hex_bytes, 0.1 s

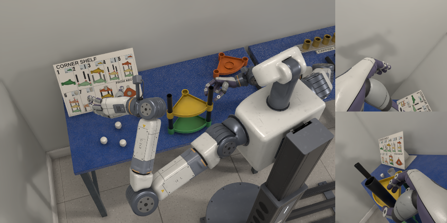R 162 1391 1090, -63 41 -66, -72 3 70, 39, tips 15 20 124, 23 73 125, 7 74 125, -10 40 65, -22 39 58. L -254 1015 814, -39 45 81, 91 3 42, 96, tips 15 12 123, 21 -106 124, 4 -106 125, -13 -107 122, -28 -104 102. Base. Camera 1632, -3 81 58, 100 3 0

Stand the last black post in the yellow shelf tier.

7FE8017EB80080080099D800800800800800800800800800800800800800800800800800800800800800000800800800800800800800800800800800800800800800800800800
